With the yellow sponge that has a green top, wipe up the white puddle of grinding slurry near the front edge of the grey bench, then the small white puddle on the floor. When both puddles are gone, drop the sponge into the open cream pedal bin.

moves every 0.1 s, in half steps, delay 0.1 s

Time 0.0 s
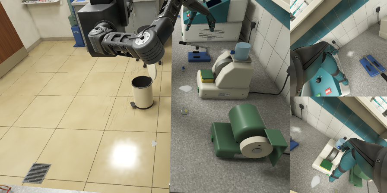C540 R562596490499600500599501488096t515488623i521606624m504606625r487607622e498581416 L580593606500600500401500513096t515512623i521394624m504394625r487393622e482555662

hold
Le496490495
Le491474488
Le486464482
Le484458478
R498500499 Le484460478
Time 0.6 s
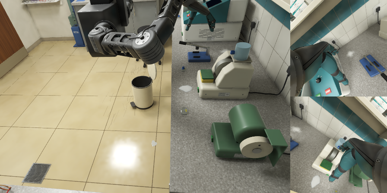C540 R562596490499600500599501488096t515488623i521606624m504606625r487607622e498581416 L580594606500600500401500513096t515512623i521394624m504394625r487393622e480550660

R486500489500500503500 L486508499500506500500
R469504474 L468522496500516500500e477516520
R445508454501500506500 L445538494500526500500
R427510438500500510500 L429548492500532500500
R418510429500500513500 L420554490499536502500
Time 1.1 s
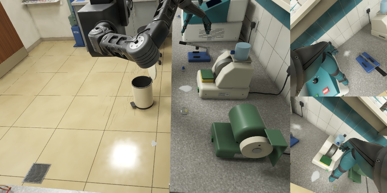C540 R554597483497600501599503488096t515488623i521606624m504606625r487607622e493582411 L572599606501600500403501526096t515512623i521394624m504394625r487393622e475550662

R416508429500500513500 L420554490499538502500e463596550
R420508433502500511500 L427550490502536501500e467588538
R427508438500500510500 L433546490502534501500e459548522
R430508440500500510500 L438544486499532502500
R424508435502500511500 L440544483499534502500
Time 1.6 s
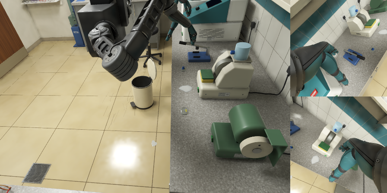C540 R533599466488599502599512488096t515488623i521606624m504606625r487607622e472585398 L553612603501600500416501555096t515512623i521394624m504394625r487393622e465572673

R417510430500500513500 L445546474502536501500
R416510429500500513500 L452544464502538501500
R420510433500500513500 L465540454502534501500
R428508439500502510500 L480536440500528500500
R436506445501502508500 L493532430500522500500
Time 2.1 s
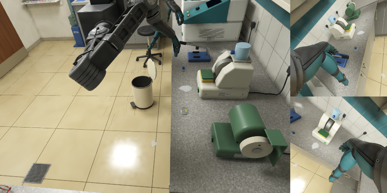C540 R512601449478598503597522488096t515488623i521606624m504606625r487607622e443588391 L541623594501600501437500578096t515512623i521394624m504394625r487393622e460574675

R441506448501500508500 L503526430501518498500e599660494
R443506452501500508500 L512520431501514498500e602660474
R445506454501500508500e423512512 L518514429501514498500e604620455
R442506451501500508500 L525514424501516498500
R433508442500500510500 L529516412502518497500
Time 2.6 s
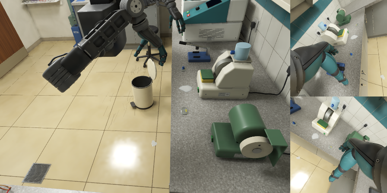C540 R496603436472596504595529488096t515488623i521606624m504606625r487607622e419590394 L543629575502600501450500587096t515512623i521394624m504394625r487393622e484606671

R433508442500500510500 L531518398502520497500
R448506456500500507500 L533520392502520497500
R471504476499500504500 L535518394502520497500
R487502490 L534518395502522497500
L534518395501522498500
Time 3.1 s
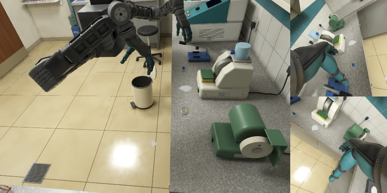C540 R483604425466594504593534488096t515488623i521606624m504606625r487607622e401593400 L552633549504600503466499594096t515512623i521394624m504394625r487393622e510624648

L534520395500520497500
L534520395501520496500
L534520395501520496500
L534518395500520497500
L534518395500520497500
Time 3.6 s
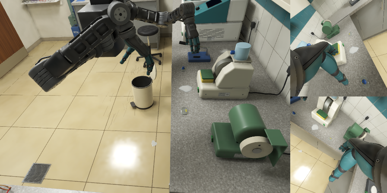C540 R483604425466594504593534488096t515488623i521606624m504606625r487607622e401593401 L561639522506600503484498599096t515512623i521394624m504394625r487393622e524627622

L534520395501520496500
L535520396501522496500
L534518398500520497500
L533516402500518497500
L527514418500516497500
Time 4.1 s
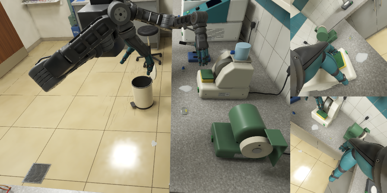C540 R483604425466594504593534488096t515488623i521606624m504606625r487607622e401593401 L569643495509600503503497600096t515512623i521394624m504394625r487393622e531624596

L520512443500512497500
L514506468
L507502488498502499500
hold
L500500500500500500500
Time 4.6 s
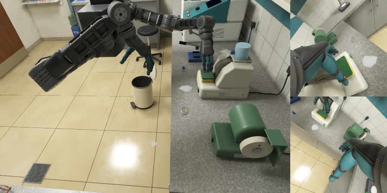C540 R483604425466594504593534488096t515488623i521606624m504606625r487607622e401593401 L573645483510599503511496599096t515512623i521394624m504394625r487393622e531619581

hold
L500500500
L504510498
L513530490
L519548484
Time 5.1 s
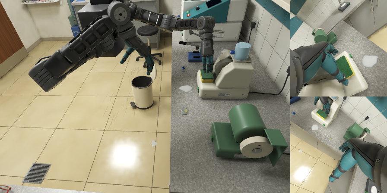C540 R483604425466594504593534488096t515488623i521606624m504606625r487607622e401593401 L574647483510599503511496599096t515512623i521394624m504394625r487393622e531620580

L516554485500502500500e495502484
L510552490e499498494
L505546496e500500503
L503536500
L500518500
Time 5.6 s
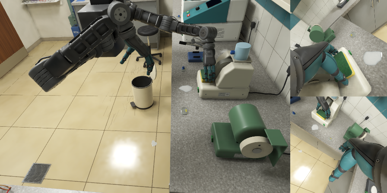C540 R483604425466594504593534488096t515488623i521606624m504606625r487607622e401593401 L577659480510599503511496599096t515512623i521394624m504394625r487393622e530620577

hold
hold
Lt500490501i500510501m500511500r500511500
Lt500488501i500512501m500512500r500512500
Lt500492501i500507501
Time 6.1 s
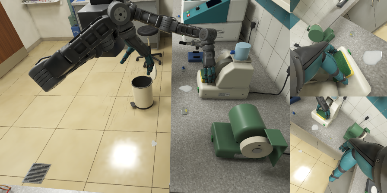C540 R483604425466594504593534488096t515488623i521606624m504606625r487607622e401593401 L577661480510599503511496599093t515508624i521400625m504399625r488399622e529621577

Lt500494500i500504500r500504500
Lt500492501i500504500r500506500
Lt500486502i500508501m500503500r500505500
Lt500481501i500510501m500505500r500505500
Lt500484501i500508501m500505500r500504500
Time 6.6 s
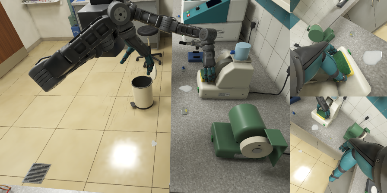C540 R483604425466594504593534488096t515488623i521606624m504606625r487607622e401593401 L577661480510599503511496599079t515500625i521406626m504405625r487408621e529621577

L496492502t500488500
L490472503t500493500r500504500
L474462511t500496500i500503500r500504500
L454470525t500498500r500504500
R500500500 L430490540t500498500i500502500
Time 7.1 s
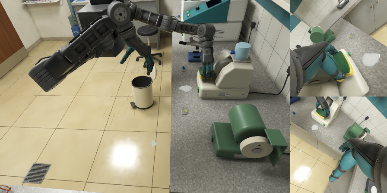C540 R483604425466594504593534488096t515488623i521606624m504606625r487607622e401593401 L573655482511599503511496599072t515496625i521409626m504408625r487411621e530620580

L416502549t500498500i500501500m500501500
L418516553
L431534558t500497500
L453554560502502501500i500501500
L480572557t499497500e478528563
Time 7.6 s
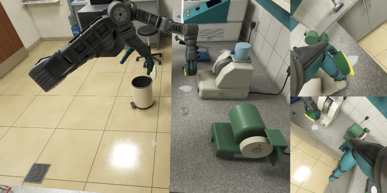C540 R483604425466594504593534488096t515488623i521606624m504606625r487607622e401593401 L554659496511599503511496599077t516500624i521408626m504408625r487411621e528629599

L501574548
L507560538
L505540524
L503520510
hold
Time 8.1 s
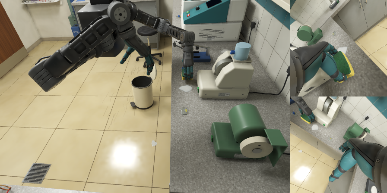C540 R483604425466594504593534488096t515488623i521606624m504606625r487607622e401593401 L554674506511599503512496599078t515501624i521407625m504408625r487411621e523635611

hold
hold
L500516500
L500532500
L498540496499500502500
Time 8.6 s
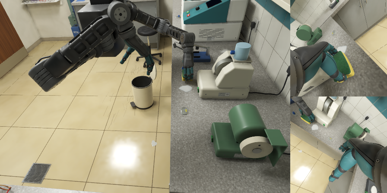C540 R483604425466594504593534488096t515488623i521606624m504606625r487607622e401593401 L554677506511599503512496599078t515501624i521407625m504408625r487411621e523636611

L500534487
L497522470
L495508454
L493502442
L492502441
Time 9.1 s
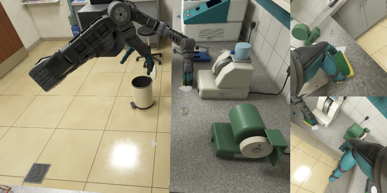C540 R483604425466594504593534488096t515488623i521606624m504606625r487607622e401593401 L554682500510599503512496599078t515501624i521408625m504408625r487412621e522638606

L492502441
L493500442
L493500442
L493500442
L493500442
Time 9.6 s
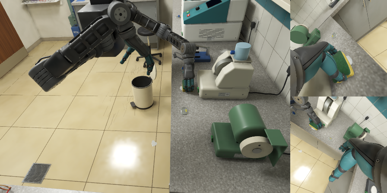C540 R483604425466594504593534488096t515488623i521606624m504606625r487607622e401593401 L552682484510599503512496599078t515501624i521408625m504408625r487412621e523638592

L490500443
L484502448
L478502456
L467502478
L458500499
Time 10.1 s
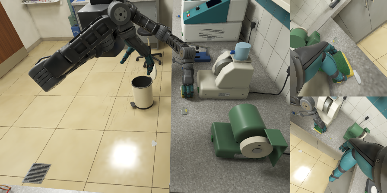C540 R483604425466594504593534488096t515488623i521606624m504606625r487607622e401593401 L548682471510599503512496599078t515501624i521408625m504408625r487411621e522637579

L468502526
L485502546e504506551
L500502557500500500500
L506502559
L506502559
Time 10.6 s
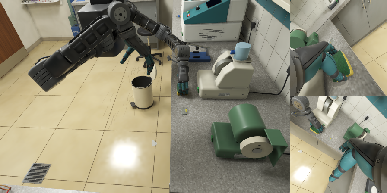C540 R483604425466594504593534488096t515488623i521606624m504606625r487607622e401593401 L543682480511599502512496599078t515501624i521407625m504408625r487411621e522639587

L507502558
L508502559
L508500559
L507496558
L504488558
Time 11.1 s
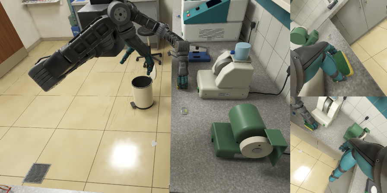C540 R483604425466594504593534488096t515488623i521606624m504606625r487607622e401593401 L544682494510599502512497599078t515501624i521407625m504408625r487411621e521640602

L496466565
L487446568
L480442557
L477454538
L484472518
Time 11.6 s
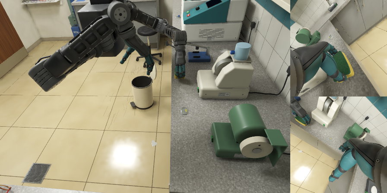C540 R483604425466594504593534488096t515488623i521606624m504606625r487607622e401593401 L542672510511599502512497599078t515501624i521407625m504408625r487411621e520637617

hold
hold
hold
hold
L473502502
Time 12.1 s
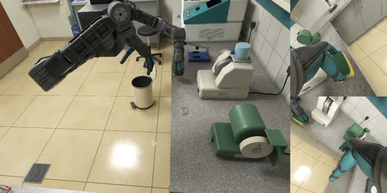C540 R483604425466594504593534488096t515488623i521606624m504606625r487607622e401593401 L540669511510599502512496599078t515501624i521407625m504408625r487411621e520636620

L441502506
L410504510
L396506512
L392514521e476516529
L396524532500498500500
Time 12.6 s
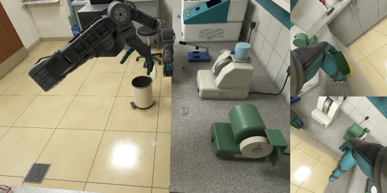C540 R483604425466594504593534488096t515488623i521606624m504606625r487607622e401593401 L521670514511599502512496599078t515501624i521407625m504408625r487411621e516639623

L416534545502486501500
L438542553502472501500
L456552562502464501500
L467558570502462501500
L474564578502462501500
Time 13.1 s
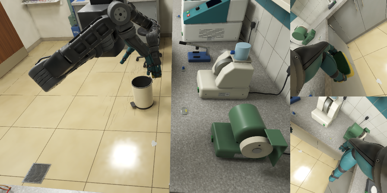C540 R483604425466594504593534488096t515488623i521606624m504606625r487607622e401593401 L505680525510599505495496600078t515501624i521407625m504408625r487411621e504644636

L477568580500462500500
L477570580500462500500
L477568580500462500500
L480568580502462501500
L480568580503460500500
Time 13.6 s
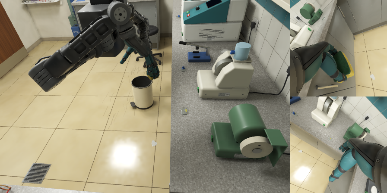C540 R483604425466594504593534488096t515488623i521606624m504606625r487607622e401593401 L498697546507599507461496592078t515501624i521407625m504408625r487411621e483641656

L480568580503460500500
L477568580500462500500
L477568580500462500500
L479568582501462498500
L480568580503460500500
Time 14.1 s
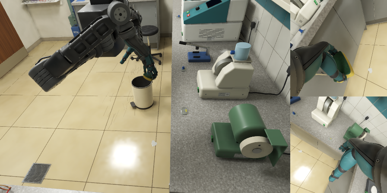C540 R483604425466594504593534488096t515488623i521606624m504606625r487607622e401593401 L492716569503599510429495570078t515501624i521407625m504408625r487411621e468633666

L478568579502460501500e480486510
L480568580502462501500
L480568580500462500500
L477568580500460500500
L477568580502460501500
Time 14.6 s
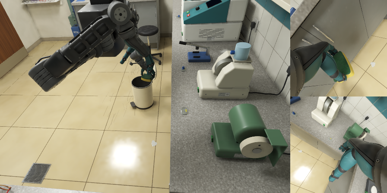C540 R483604425466594504593534488096t515488623i521606624m504606625r487607622e401593401 L487734590499599511409494542078t515501624i521407625m504408625r487411621e462629668

L480566577503462500500
L483560570503466500500
L486544552500474500500
L492528534500484500500
L496512515
